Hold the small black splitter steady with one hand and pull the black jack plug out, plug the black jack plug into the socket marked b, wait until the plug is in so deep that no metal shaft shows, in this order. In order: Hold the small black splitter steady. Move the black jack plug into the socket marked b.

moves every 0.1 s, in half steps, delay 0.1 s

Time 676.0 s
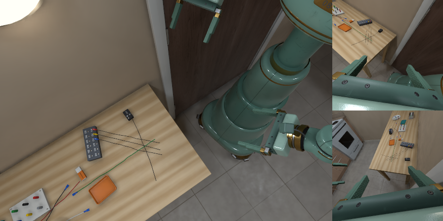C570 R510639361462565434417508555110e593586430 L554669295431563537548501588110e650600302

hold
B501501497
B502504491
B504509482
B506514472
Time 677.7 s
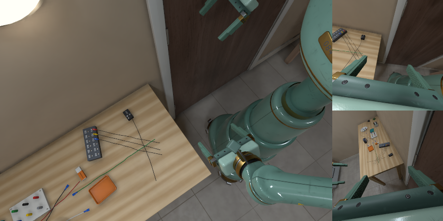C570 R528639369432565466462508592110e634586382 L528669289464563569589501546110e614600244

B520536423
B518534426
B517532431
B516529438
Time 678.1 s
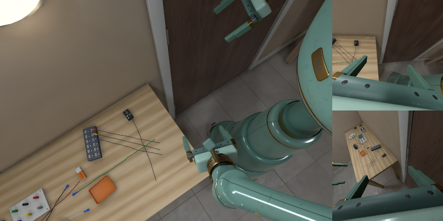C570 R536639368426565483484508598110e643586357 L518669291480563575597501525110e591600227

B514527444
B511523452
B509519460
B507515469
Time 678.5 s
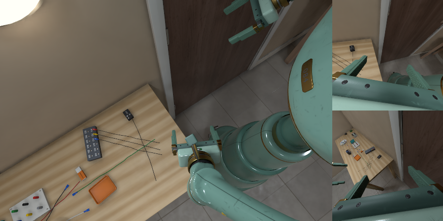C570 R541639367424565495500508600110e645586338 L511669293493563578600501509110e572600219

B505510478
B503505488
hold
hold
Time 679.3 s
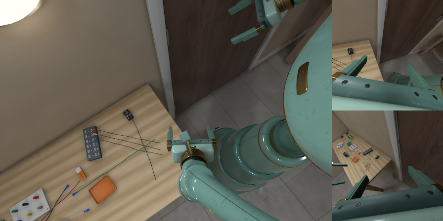C570 R543639367424565499505508600110e645586330 L509669295497563578600501504110e564600216

hold
hold
R481492493500496500460 L489486505500498500460
R458486484502494500460 L475472509500498500460
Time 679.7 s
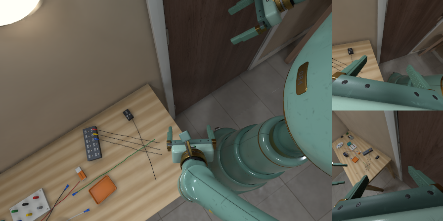C570 R543639367424565499505508600110e645586330 L509668295497563578600501504110e564600216

R437480477502490502461 L460460514500496500460
R421474475502488502500 L449450517500496500474
R413472472502486502500e435536519 L445444518500496500500
R407472469502486502500e431536529 L441442520498494500500
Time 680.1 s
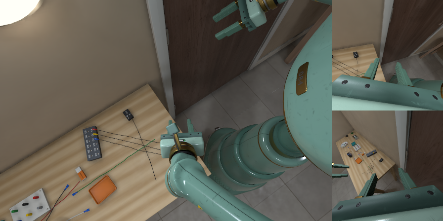C570 R528634362423564494497506600060e635592331 L500659298495563578600501507046e560600216

R408472467502484502500e426532534 L442442522498494500500
R408472467502484502500e421528531 L442442522500494500500
R410476467502484502500e419522533 L441444520500494500500
R410478467502484502500e415518528 L441448520500494500500
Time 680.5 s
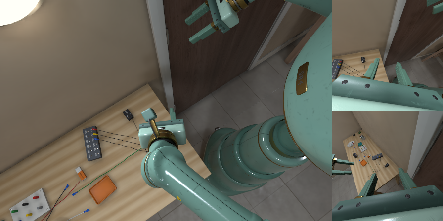C570 R508629355423563486485505599060e619599337 L487647303491563577599500511046e551599219

R410480467502484502500e412512520 L440448522500494500500
R410482467502486502500e411506516 L442450522500494500500
R410484467502486502500e409498513 L443452520500494500500
R412486467502484502500 L443456520500494500500
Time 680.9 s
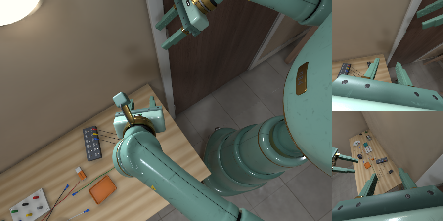C570 R488625348425562478474503597060e601602342 L474636307488564576599500515046e541596223

R414490466502484502500 L441460520498494500500
R414492468502484502500e411482502 L441460520498494500500
R412494467502484502500 L443460520500494500500
R414494468502486502500e412470496 L443464518500494502500
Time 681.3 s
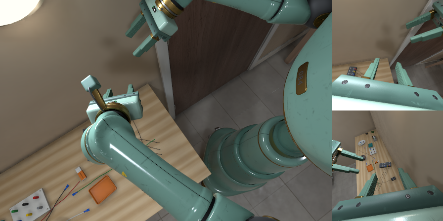C570 R468623341427561470463502593060e581599344 L461627312485564575598500520046e531591229

R422496469500486502500e420466497 L445468516500494502500
R429498472500486502500 L449470515500494500500
R443498478502490502500 L460474512500494500500
R456498484502494502500 L470480510
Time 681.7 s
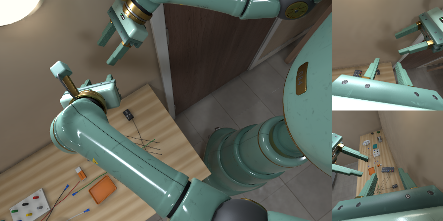C570 R451623335430561462453501588060e563592344 L450620316482564575597500523046e523585236

R477500491500496502500 L485488506
hold
hold
hold
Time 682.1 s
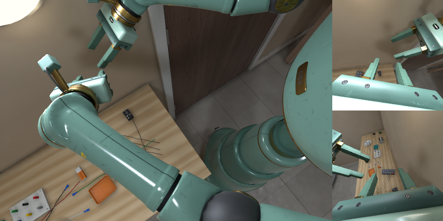C570 R447623333430560461451500587060e557588345 L447618317481564574597500524046e519582238

hold
hold
L500502498
R500504498e500506500 L500506498e502508502
R502512498e500514500 L502512500e502514502
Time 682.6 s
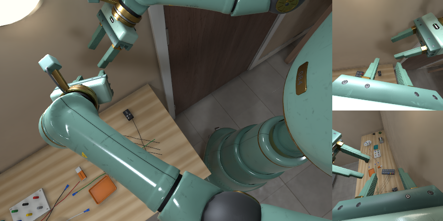C570 R447623333430560461451500587060e557588345 L447619317481564574597500525046e520582238

R502520500e500522500 L502518500e500522500
R500524502e500528500 L500524500e500528500
R500530500e500534500 L500532500e500534500
R500536500e500538500 L500538500e500538500
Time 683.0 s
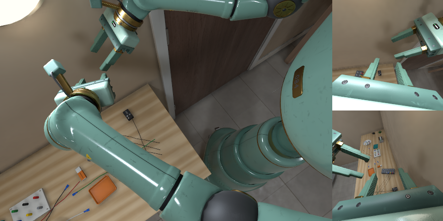C570 R447627333430560461451500587060e557592345 L447623316481564574597500525046e520587238

R502544500e500540500 L500542500e500542502
R502548500e500542500 L502546500e502542502
R500552500e500542502 L502550500e502542502
R500546500e500542502 L502546500e502542502
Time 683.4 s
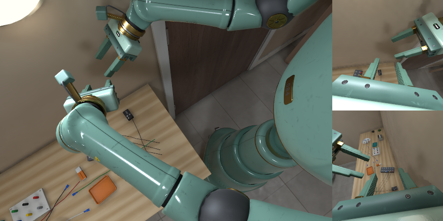C570 R447636333430560461451500587060e557601345 L447632317481564574597500525046e520595239

R500540500e500542500 L500542500e500542502
R502538498e500542498 L500540500e500542500
R502540498e500542500 L500538500e500542500
R502542500e500542500 L500540498e500542500
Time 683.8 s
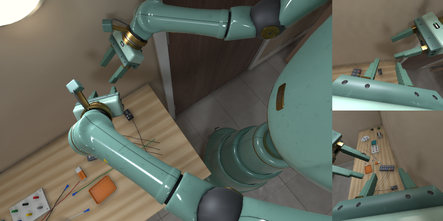C570 R447646333430560461451500587060e557610345 L447642317481564574597500524046e520605239

R500542500e500542500 L502542500e500542500
R500540500e500542500 L502540500e500542500
R500538500e500542500 L500538500e500542500
R502540500e500542500 L500540498e500542500
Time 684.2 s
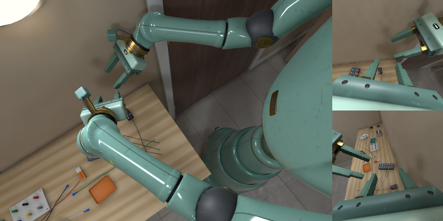C570 R447655333430560461451500587060e557619345 L447651317481564574597500524046e520614239

R502540500e500542500 L500540500e500542500
R502538500e500542500 L502538500e500542500
R500538500e500542500 L502538500e500542500
R500544500e500542500 L500542500e500542500
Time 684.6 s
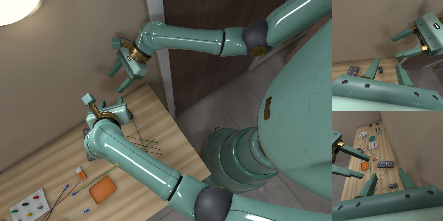C570 R447664333430560461451500587060e557628345 L447660317481564574597500524046e520623239

R500544500e500544500 L500544500e500544500
R502540498e500544500 L500540500e500544498
R502538498e500544500 L502538498e500544498
R502538500e500542500 L502538498e500544498
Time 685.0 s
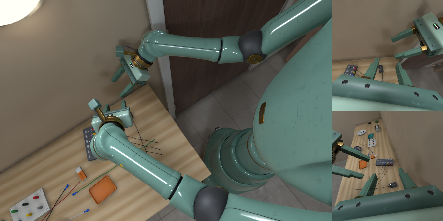C570 R447673333430560461451500587060e557637346 L447669317481564574597500525046e520632239

R500542500e500542500 L500542500e500542500
R500542500e500542500 L500542500e498542500
R500540500e500544500 L500540500e498544500
R502538500e500544498 L502538500e498544498
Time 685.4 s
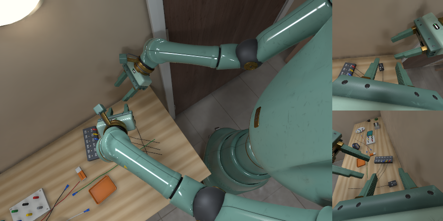C570 R447682333430560461451500587060e557647346 L447678317481564574597500525046e520641239

R502542500e500544498 L502540500e500544500
R500540500e500544500 L502540500e500544500
R500540500e500544500 L500540500e498544500
R500540500e500544500 L500542500e498544498
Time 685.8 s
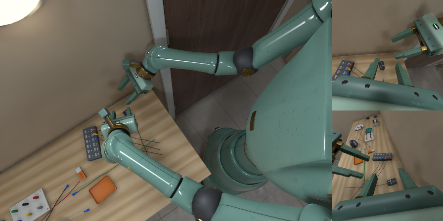C570 R447691333430560461451500587060e557656345 L447687317481564574597500525046e520651238

R502542498e500544500 L500542500e498544498
R502538498e500544500 L502538500e498544498
R500538500e500544500 L502538500e498544498
R500538500e498544500 L502538500e498546500
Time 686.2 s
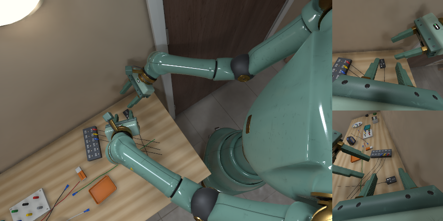C570 R447700333430560461451500587060e557666345 L447696317481564574597500525046e520661238

R500538500e498546498 L500540500e498546500
R502540500e500546498 L500540500e498546498
R502542500e500546500 L502540500e498546498
R500540500e498544500 L502540500e498546498
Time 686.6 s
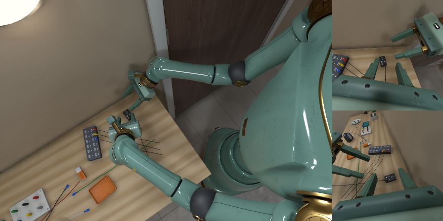C570 R447709333430560461451500587060e557675345 L447704317481564574597500525046e519671238

R500538500e498544500 L500540500e498546498
R500534500e498546500 L500536498e497546495
R500530500e498546498 L500528498e497546495
R500524500e498540498 L502522500e497540495
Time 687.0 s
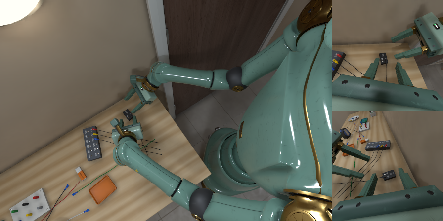C570 R447717333430560461451500587060e557685345 L447713317481564574597500525046e519680237

R500516498e500526500 L502516500e496526497
R502508498e500514500 L500510500e498512498
R502502500
hold
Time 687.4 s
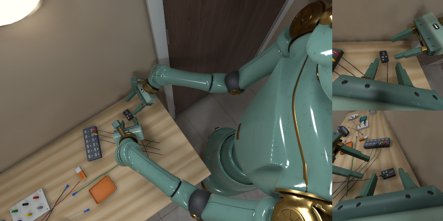C570 R447721333430560461451500587060e556691345 L447717317481564574597500525046e518687236

L502500500
hold
hold
R488514498500500500460 L497514518500500500475
R476530497500500500460 L493528535
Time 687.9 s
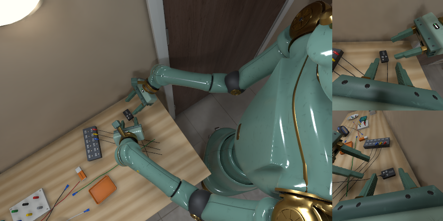C570 R447721333430560461451500587060e556691345 L447717317481564574597500525043e518687236

R474536496500500500460 L490534539498498500500
R478534497500500500473 L493534533
R484530496 L497532524
R488526496 L496530516
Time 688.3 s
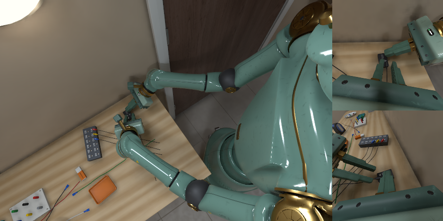C570 R441729332430560461451500587000e551689346 L445725325481565574597500525021e517685243

R492522497 L499524510
R496514497 L499516506500498500500
R502514498 L500508502
hold
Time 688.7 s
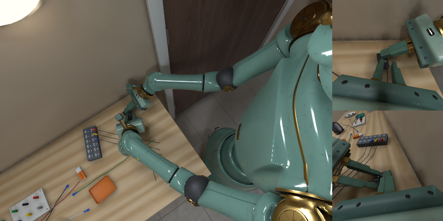C570 R439731332430559461451500587000e549687346 L445729327480565574597500526021e516683247

hold
hold
R504520501 L498500500500500500479
R504524501
hold
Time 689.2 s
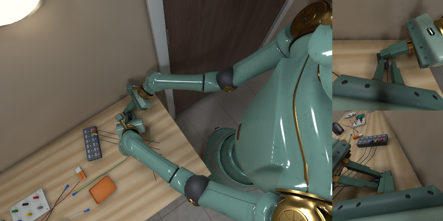C570 R439731331429559461451500587000e549687346 L445729327480565574597500526006e516683247

hold
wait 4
L496502501
hold
hold
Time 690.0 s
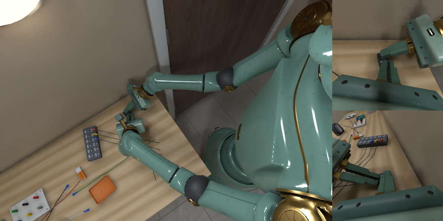C570 R439731332429558460451500587000e549687347 L445729327480564574597500526006e516683247

R504528501 L498500502
R504532501 L500496500
L500492502
L500486502
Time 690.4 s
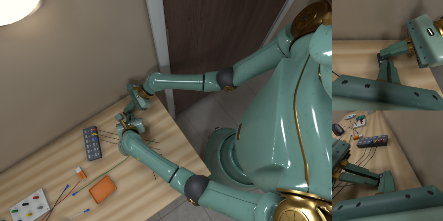C570 R439731332428557460451500587000e548687347 L445729327480565573597500526006e516683247

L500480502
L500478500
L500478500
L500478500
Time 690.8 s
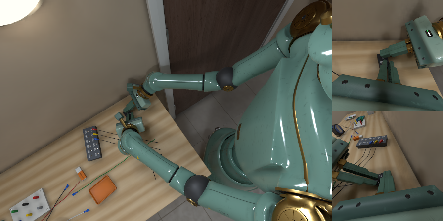C570 R439731332428557460451500587000e549687347 L445728327480565573596500526006e516683247

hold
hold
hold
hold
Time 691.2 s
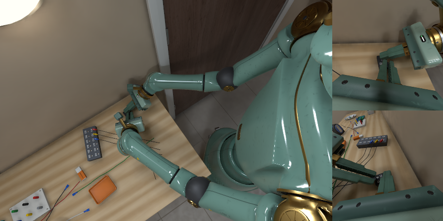C570 R439731332428557460451500587000e548687347 L445725327480564574597500526007e516683246

hold
hold
hold
L496504501
hold
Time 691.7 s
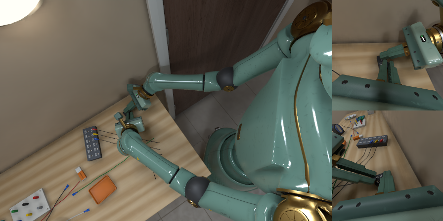C570 R439731332428557460451500587000e548687347 L445725327480564574597500526006e516684246

hold
hold
L491500495
L485500490
L483502490
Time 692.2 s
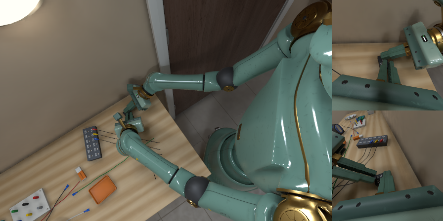C570 R439731332428557460451500587000e548687347 L444725326480564574597500526006e516683246

L487506494
L490508497
L494508499
L496510499
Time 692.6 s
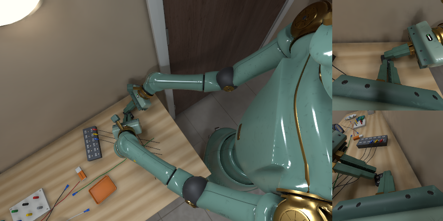C570 R439731332428557460451500587000e548687347 L442726325480564574597500526006e514682246

L498512500
L498514500
L498516500
L498520502
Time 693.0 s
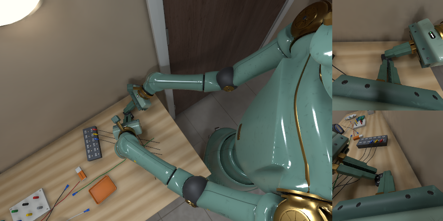C570 R439731332428557460451500587000e548687347 L442727325480564574597500526006e514682247

R506532499 L498524502
L498524502
L498520502
hold
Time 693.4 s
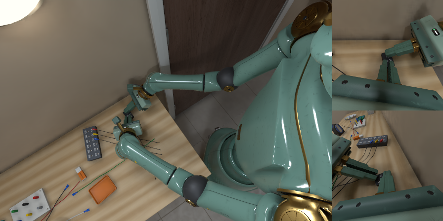C570 R439731332428557460451499587000e548687347 L442729324480564575597500526006e514682247

hold
R504530501 L498512502
R506526501 L498506502
R506524501 L498502502
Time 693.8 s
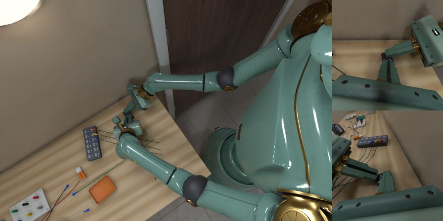C570 R439731332428557460451500587000e548687347 L442729324480564574597500526006e514682247

R504522499 L498500502
R504520499
hold
hold
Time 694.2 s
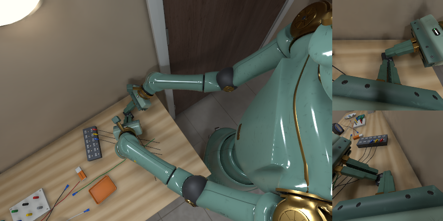C570 R439731332429558461451500587000e549687346 L442729325480565574597500526006e514682247

R504516501 L498500502500500500514
R502510500 L498500502500500500509
R502504500
R504496501 L500500500
R508484503 L503484494
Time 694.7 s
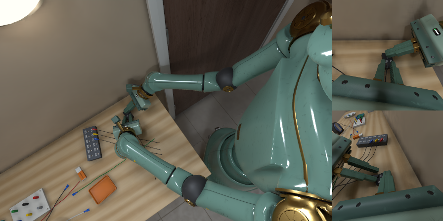C570 R439731332430559461451500587000e548687346 L442729325480565574597500526015e514682247

R513468506 L506466489
R521452507 L511448481
R525444508 L513444478
R520462505 L510462485
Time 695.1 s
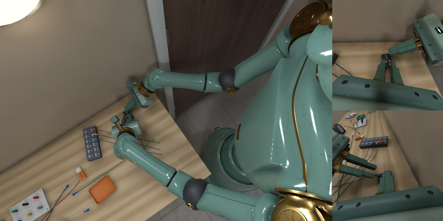C570 R442725333430560461451500587000e552689345 L443722322480565574597500526015e515684243

hold
hold
hold
hold
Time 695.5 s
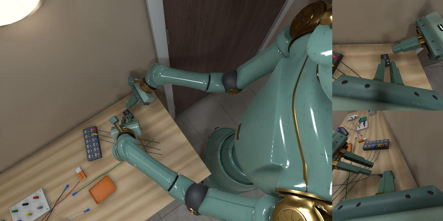C570 R444720333430560461451500587000e554690345 L444718321480565574597500526015e516685241

hold
L502498500
L504498499
hold
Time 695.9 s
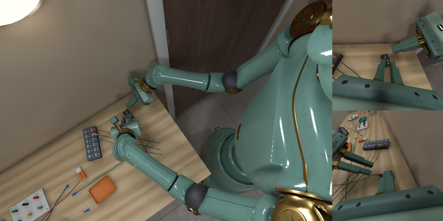C570 R444720333430560461451500587000e554690345 L444717321480565574597500526015e516685241

hold
hold
R508486503500500500540 L505486495500500500525
R518474505 L510472487
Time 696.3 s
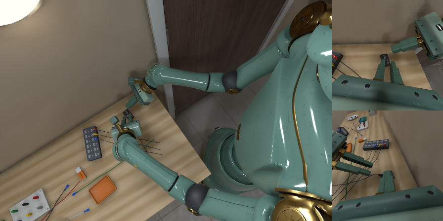C570 R444720333430560461451500587000e554690345 L444717320480565574597500526015e516685240

R525464506 L515464480
R529460506e520510503 L517460478
R527464506 L515462480
R522470505 L510468485
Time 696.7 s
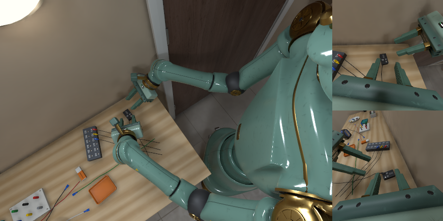C570 R449713335430560461451500587040e557692344 L447710317480565574597500526040e517686236

R512482502 L505482491
hold
R500500500 L502500500
hold
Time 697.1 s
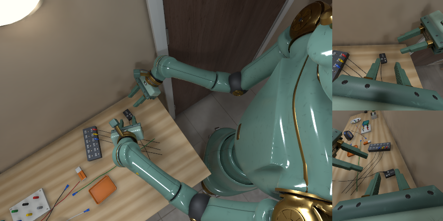C570 R452709335430560461451500587040e559693344 L448706314480565574597500526040e517686233

hold
hold
hold
hold
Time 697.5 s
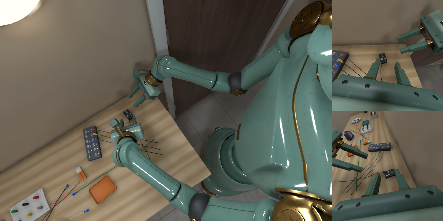C570 R451709335430560461451500587040e559693344 L448706314480565574597500526040e518686233

hold
hold
hold
hold
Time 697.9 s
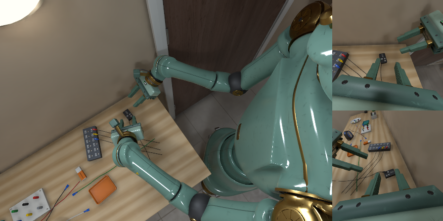C570 R451709335430560461451500587040e559693344 L448706314480565574597500526040e518686233

hold
hold
hold
hold
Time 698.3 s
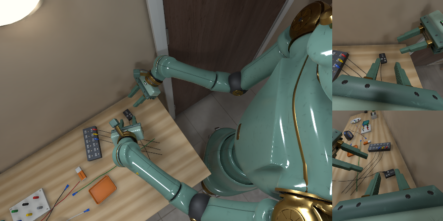C570 R451709335430560461451500587040e559693344 L448706314480565574597500526040e518686233

hold
